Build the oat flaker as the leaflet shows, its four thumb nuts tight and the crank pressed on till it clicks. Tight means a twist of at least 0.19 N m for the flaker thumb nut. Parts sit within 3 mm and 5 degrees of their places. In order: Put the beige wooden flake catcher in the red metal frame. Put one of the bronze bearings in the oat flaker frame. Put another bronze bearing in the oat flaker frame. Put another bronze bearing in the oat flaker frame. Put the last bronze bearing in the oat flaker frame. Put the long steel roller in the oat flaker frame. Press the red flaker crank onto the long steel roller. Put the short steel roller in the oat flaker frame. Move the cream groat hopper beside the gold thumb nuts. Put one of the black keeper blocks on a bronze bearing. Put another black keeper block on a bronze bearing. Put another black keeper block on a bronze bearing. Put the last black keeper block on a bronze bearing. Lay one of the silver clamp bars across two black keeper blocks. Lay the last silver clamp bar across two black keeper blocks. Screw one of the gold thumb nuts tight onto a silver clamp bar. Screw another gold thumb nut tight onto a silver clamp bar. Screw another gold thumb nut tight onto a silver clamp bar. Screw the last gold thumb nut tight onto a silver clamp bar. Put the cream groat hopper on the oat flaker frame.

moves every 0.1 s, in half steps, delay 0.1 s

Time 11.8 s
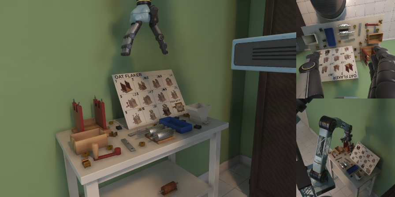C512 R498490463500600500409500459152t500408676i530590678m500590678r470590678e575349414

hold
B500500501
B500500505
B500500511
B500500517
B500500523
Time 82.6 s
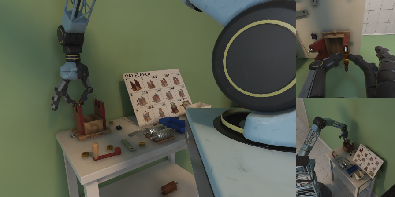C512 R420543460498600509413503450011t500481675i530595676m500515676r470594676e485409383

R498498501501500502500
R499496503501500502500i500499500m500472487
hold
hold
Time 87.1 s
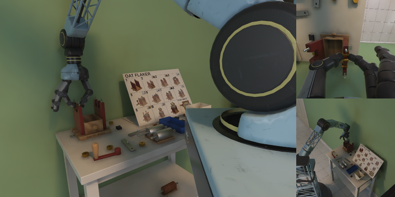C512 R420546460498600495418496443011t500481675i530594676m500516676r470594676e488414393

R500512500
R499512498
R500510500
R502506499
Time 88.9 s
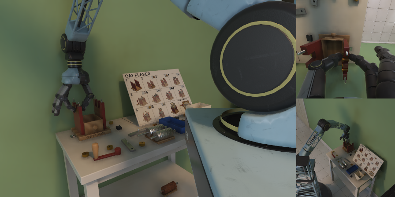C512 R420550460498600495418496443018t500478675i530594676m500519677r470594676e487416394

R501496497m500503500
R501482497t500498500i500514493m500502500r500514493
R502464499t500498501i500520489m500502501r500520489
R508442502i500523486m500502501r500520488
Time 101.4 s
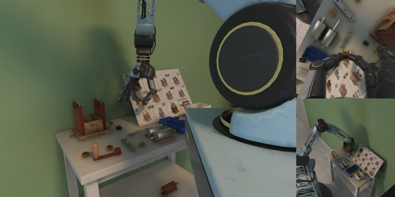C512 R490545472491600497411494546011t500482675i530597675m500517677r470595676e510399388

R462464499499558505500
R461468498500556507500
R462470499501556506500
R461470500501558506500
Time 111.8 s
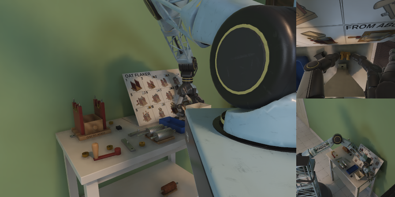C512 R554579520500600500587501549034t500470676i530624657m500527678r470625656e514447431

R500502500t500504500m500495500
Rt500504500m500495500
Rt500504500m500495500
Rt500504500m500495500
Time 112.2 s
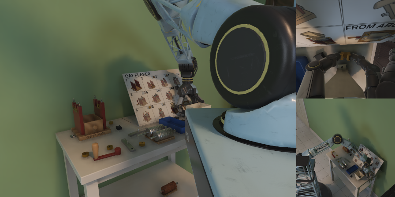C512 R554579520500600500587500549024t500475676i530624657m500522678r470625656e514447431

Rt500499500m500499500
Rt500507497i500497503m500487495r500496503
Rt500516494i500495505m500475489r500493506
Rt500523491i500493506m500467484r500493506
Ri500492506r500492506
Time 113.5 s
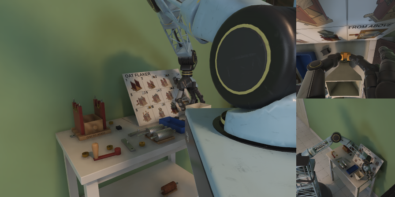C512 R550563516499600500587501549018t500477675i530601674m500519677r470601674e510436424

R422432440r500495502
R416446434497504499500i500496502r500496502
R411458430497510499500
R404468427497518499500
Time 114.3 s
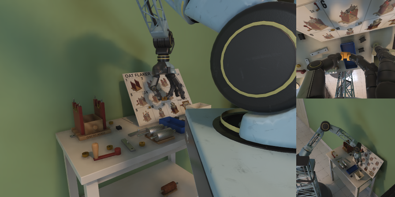C512 R514547489499600500595501530018t500477675i530595677m500519677r470594677e487414392

R403506425497534499500e435494432
R403512425498534501500
R406516426500534500500
R404522427499536498500
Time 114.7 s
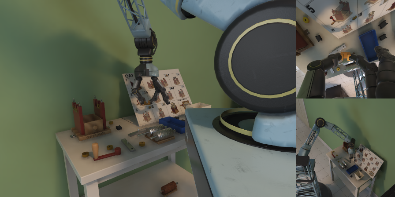C512 R492549472499600500600501504018t500477675i530594677m500519677r470594677e474413377

R404528427497536499500
R407532428498534501500
R410534428500532500500
R410538428500532500500
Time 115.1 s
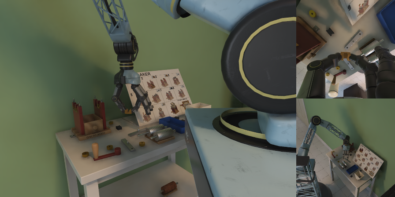C512 R472555456499600500597501477018t500477675i530594677m500519677r470594677e462416363

R412544432498530501500
R415548432498526501500e449534447
R420552436500522500500
R428552443500518500500
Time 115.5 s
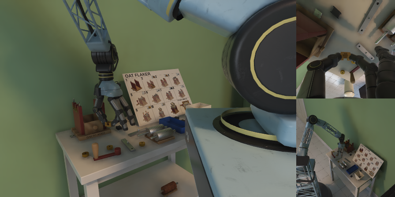C512 R452565442499600500590501456018t500477675i530594677m500519677r470594677e451423351

R451548462500512500500
R473542479499506503500
R489526490
hold
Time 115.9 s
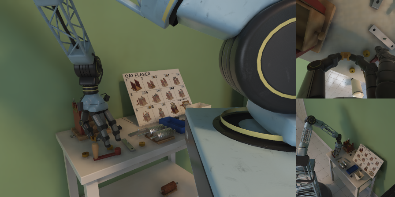C512 R443575434499600500586501449018t500477675i530594677m500519677r470594677e446428348

hold
R500498500500500500500
hold
R500500500
R500504500
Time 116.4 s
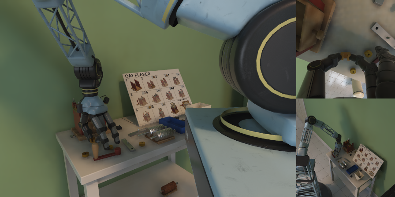C512 R443575434499600500586501449018t500477675i530594677m500519677r470594677e446428348

R500508500
R500510500
R500512500
R500512500
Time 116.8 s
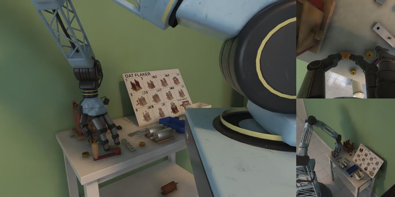C512 R443577434499600500586501449018t500477675i530594677m500519677r470594677e446430349

R500510500
hold
R500498500
R500498500
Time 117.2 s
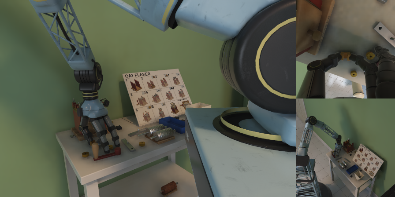C512 R443579434499600499586501449018t500477675i530594677m500519677r470595676e445430350

hold
hold
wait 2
Rt500517493m500475489
R502498499t500507498m500490497
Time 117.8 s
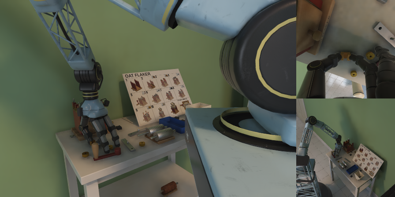C512 R443579434499600500586501449018t500477675i530594677m500519677r470595676e445430350

Rt500499500m500500501
Rm500500499
Rt500499500m500500499
R500498500t500499500m500500499
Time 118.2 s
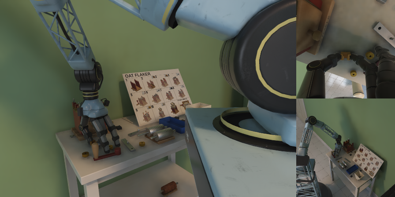C512 R443578434499600500586501449022t500475675i530594677m500521678r470595676e445430350

R500492500t500498500m500501500
R500484500t500494500i500509496m500506500r500509496
R500470500t500493500i500517491m500508500r500517491
R500460500i500518489r500519489
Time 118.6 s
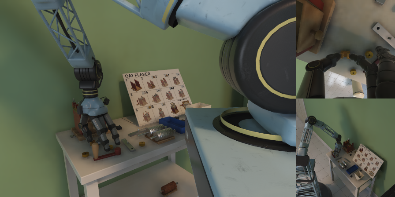C512 R443574434499600500586501449034t500470675i530606671m500527678r470606671e447428348

R500466500t500498500i500514490m500503500r500516490
R500480500i500513490r500513490
R500492500i500512491r500510491
Rr500507494
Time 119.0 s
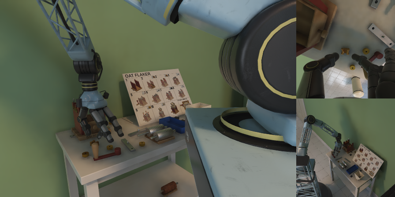C512 R443570434499600500586501449037t500468675i530622659m500529678r470621660e448425346

Ri500504496
hold
Ri500501499r500501499
Ri500503497
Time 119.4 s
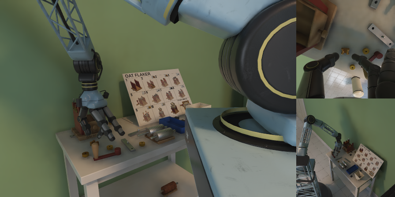C512 R443570434499600500586501449037t500469675i530621660m500529678r470624657e448425347

R500498500502498499500m500499500
R500492500502484499500t500504500m500496500
R500486500502468499500
R500482500502452499500t500501500m500498500
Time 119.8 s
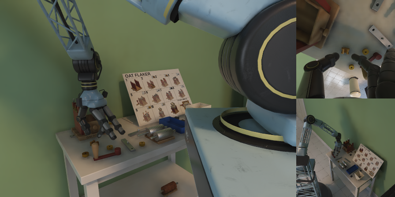C512 R443568434499600501594501465031t500471675i530620661m500526678r470625657e450423346

R499480498503444498500t500508498i500502498m500487496r500496504
R499480498504440500500t500501500i500504496m500499500r500500501
R500484500504440500500t500506499i500503497m500492498r500497502
R501492502504440500500t500498501i500503497m500506502r500501499
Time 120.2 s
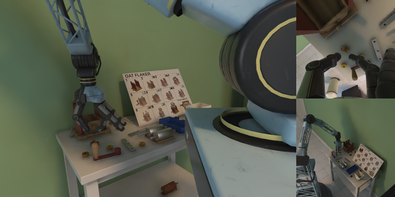C512 R443564434499600504599500510021t500475675i530619662m500520676r470621660e456416348

R498500501504440500500r500502498
R498506501504440502500i500503497r500503497
R500512500504440502500i500503497r500505496e525484529
R502516499504440502500i500503497e526488531
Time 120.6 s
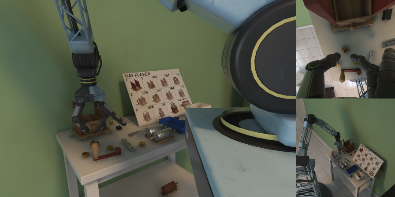C512 R442566434496600506584500554029t500473675i530616664m500525678r470621660e462412353

R501518497504442502500i500504496
R501516502504452502500
R499514503502464503500i500506495r500502498
R499510498501480502500
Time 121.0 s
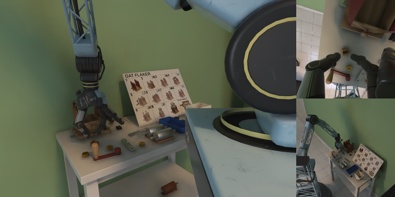C512 R442569434493600506563500578029t500473676i530616665m500525678r470624658e467410360

R502504499500492500500
Ri500505496
Ri500505496
Ri500505496
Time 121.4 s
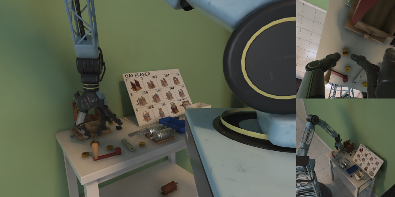C512 R442570434493600506560500580029t500473676i530621660m500525678r470623659e467410361

Ri500505496
R500500500
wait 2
R500514500i500502498
R500530500
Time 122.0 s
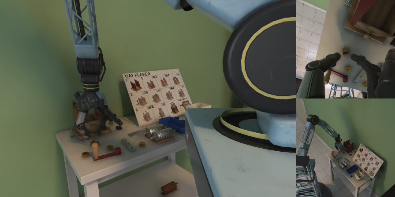C512 R442570434493600506560500580029t500473676i530623659m500525678r470623659e467411362

R500534500
R500528500501502502500
R500520500i500503497
R500514500t500501500i500502498m500499500r500502498
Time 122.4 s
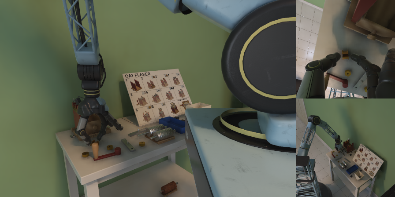C512 R442577434493600506561500579029t500473676i530623659m500525678r470623659e465414366

R500508500t500504500m500496500
hold
Rt500504500m500496500
R500500500t500504500m500496500
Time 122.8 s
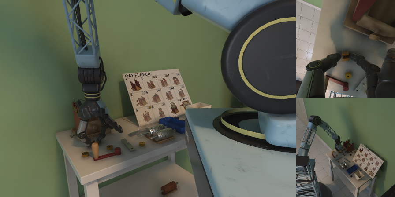C512 R442579434492600506561500579022t500476675i530622660m500521678r470622660e465415366

Rt500504500m500496500
Rt500504500m500496500
Rt500499500m500499500
Rt500507498i500501499m500488496r500501499
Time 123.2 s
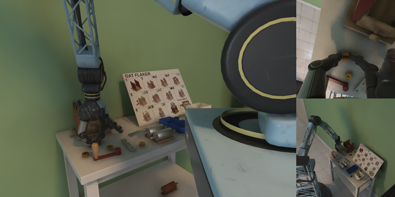C512 R442579434492600506561500579017t500479676i530622660m500519678r470622660e465415366

Rt500515494i500498502m500476489r500498502
Rt500522490i500494505m500468483r500494505
R500496500i500492506m500470484r500492506
R500484500t500521491i500491506m500469485r500491507
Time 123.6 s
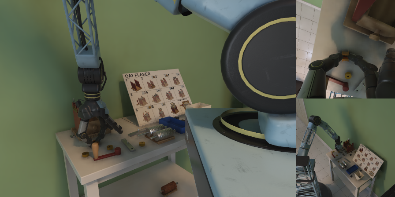C512 R442579434492600506561500579012t500481675i530618663m500516677r470618663e465415366

R500468500i500493505r500493505
R501446502501502502500i500492505r500493505
R500426504505506501500i500492505m500469484r500496502
R497410518510514501500m500468484r500497502
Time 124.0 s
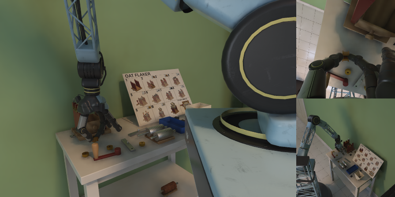C512 R442567435491599508563499578011t500482675i530606671m500516677r470608670e469408360

R491404536514520501500i500494503r500498501
R487408557519524500500i500495502r500496502
R484416570522526501500
R482426583522526501500i500495502r500496502
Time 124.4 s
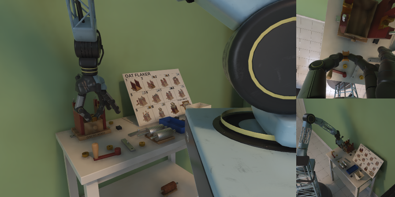C512 R441549444492598520573492567011t500482675i530600674m500516677r470604672e470403348

R480438591521526499500i500495502r500496502
R480448598517520497500r500495502
R479458601512514497500
R482476602507508500500r500496502
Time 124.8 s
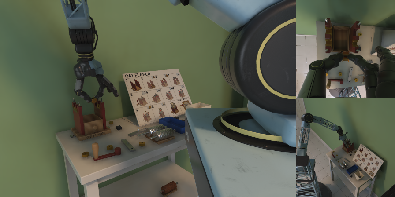C512 R437536465498594533583484553011t500482675i530595676m500516677r470599674e461411348

R483494592r500496502e475544555
R488516561e479536543
R495530526e488524526
R500524507e496510512
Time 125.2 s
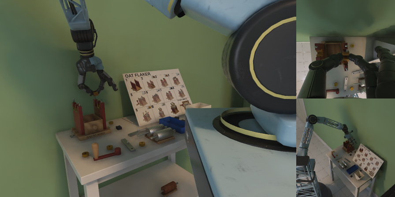C512 R433537482498594535585483550011t500482675i530595676m500516677r470595676e457419357

R501510502e500502504
R499504498
R499502498
hold
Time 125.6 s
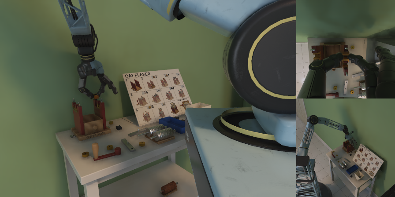C512 R434539482498594535585483550011t500482675i530595676m500516677r470595677e457419358

hold
hold
R499502498503498493500
R499508498506496487500
R497512495509494483500
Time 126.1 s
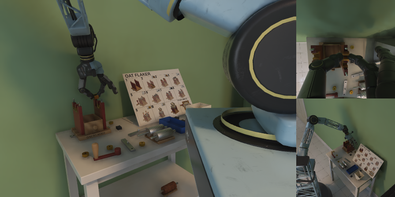C512 R433540482502593537583478551011t500482675i530595676m500516677r470595677e454421356

R499510498506496487500
R502508499
R503506501
R504502500
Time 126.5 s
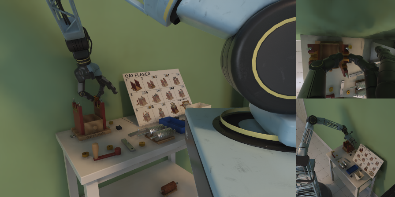C512 R434541482506592540581472552011t500482675i530595676m500516677r470595677e451424354

R506502499
R509502499496500500500
R507504500486502504500
R506504506476504507500
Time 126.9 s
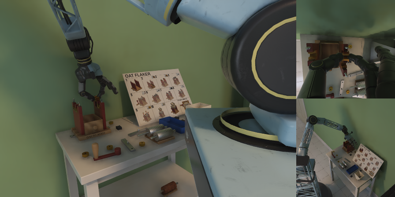C512 R435542482505594534582477553011t500482674i530595676m500516677r470595677e452424356

R505504509472504508500
R505504509472502508500
R502504508472500508500
R501504506474500507500
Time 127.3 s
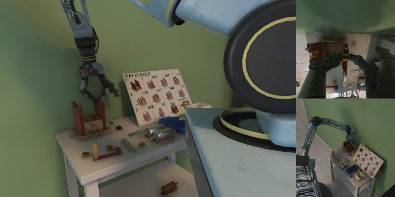C512 R435543483501599516583490555011t500482675i530595676m500516677r470595677e458424370

R500506504
R498508501
R499510498
R500510500
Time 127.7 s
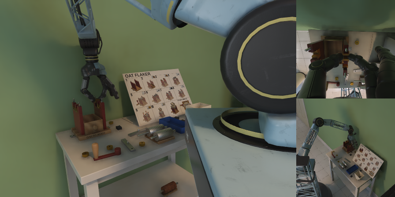C512 R435545483500599510583495555011t500482675i530595676m500516677r470595677e459426374

R500512500498502501500
R500510500
R500510500
R500510500
